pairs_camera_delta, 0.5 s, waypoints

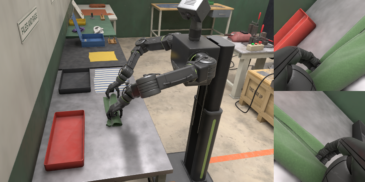R -163 39 1577, -3 87 49, -98 6 -16, 48, tips 13 7 105, 20 69 106, 5 68 105, -8 34 56, -18 33 50. L -129 156 1367, -3 87 49, 98 -6 16, 46, tips 13 -10 104, 20 -68 105, 5 -69 105, -8 -34 56, -18 -33 50. Base. Camera 822, 3 -87 -49

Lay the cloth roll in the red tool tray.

R: position x=+0 y=+1 z=+1 rotation rx=+0.1 ry=+0.2 rz=-0.3 grip=-16 thumb thumb_x=-1 thumb_y=+7 thumb_z=+0 index index_x=+0 index_y=-10 index_z=+0 middle middle_x=+0 middle_y=-10 middle_z=+0 ring ring_x=+0 ring_y=+0 ring_z=+0 little little_x=+0 little_y=+0 little_z=+0 | L: position x=+0 y=+0 z=+0 grip=-16 thumb thumb_x=+0 thumb_y=-1 thumb_z=+0 index index_x=+0 index_y=+6 index_z=+0 middle middle_x=+0 middle_y=+7 middle_z=+0 ring ring_x=+0 ring_y=+0 ring_z=-1 little little_x=+1 little_y=+0 little_z=-1 | base forward=+0 left=+0 turn_left=+0.0
